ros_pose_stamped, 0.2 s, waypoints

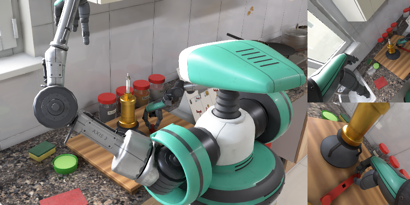R 545 -280 82, 0 0 -100, 89 46 0, 11, tips 15 33 124, 24 57 125, 6 61 125, -9 40 59, -21 39 54. L 402 182 633, 0 -1 -100, -96 29 0, 96, tips 15 12 123, 21 -106 124, 4 -106 125, -13 -107 122, -28 -104 102. Base. Camera -456 780 972, 61 -64 -47, -71 -70 4
right_pose: {position: {x: 0.5446, y: -0.2800, z: 0.0823}, orientation: {x: 0.522, y: 0.853, z: -0.001, w: 0.001}}
right_gripper: {position: 0.0109}
right_thumb: {thumb_x: 0.0155, thumb_y: 0.0334, thumb_z: 0.1241}
right_index: {index_x: 0.0239, index_y: 0.0572, index_z: 0.1247}
right_middle: {middle_x: 0.0059, middle_y: 0.0613, middle_z: 0.1247}
right_ring: {ring_x: -0.0094, ring_y: 0.0401, ring_z: 0.0594}
right_little: {little_x: -0.0209, little_y: 0.0390, little_z: 0.0539}
left_pose: {position: {x: 0.4025, y: 0.1817, z: 0.6330}, orientation: {x: 0.594, y: -0.804, z: 0.004, w: 0.003}}
left_gripper: {position: 0.0960}
left_thumb: {thumb_x: 0.0151, thumb_y: 0.0120, thumb_z: 0.1231}
left_index: {index_x: 0.0211, index_y: -0.1057, index_z: 0.1242}
left_middle: {middle_x: 0.0040, middle_y: -0.1062, middle_z: 0.1253}
left_ring: {ring_x: -0.0125, ring_y: -0.1069, ring_z: 0.1215}
left_little: {little_x: -0.0281, little_y: -0.1044, little_z: 0.1022}
base: {forward: 0.0000, left: 0.0000, turn_left: 0.000}

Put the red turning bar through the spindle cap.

right_pose: {position: {x: 0.5483, y: -0.2823, z: 0.1061}, orientation: {x: 0.537, y: 0.843, z: -0.002, w: -0.002}}
right_gripper: {position: 0.0000}
right_thumb: {thumb_x: 0.0161, thumb_y: 0.0445, thumb_z: 0.1204}
right_index: {index_x: 0.0231, index_y: 0.0533, index_z: 0.1233}
right_middle: {middle_x: 0.0057, middle_y: 0.0555, middle_z: 0.1224}
right_ring: {ring_x: -0.0095, ring_y: 0.0402, ring_z: 0.0582}
right_little: {little_x: -0.0207, little_y: 0.0395, little_z: 0.0531}
left_pose: {position: {x: 0.4023, y: 0.1820, z: 0.6331}, orientation: {x: 0.594, y: -0.804, z: 0.005, w: 0.003}}
base: {forward: 0.0001, left: 0.0000, turn_left: 0.000}
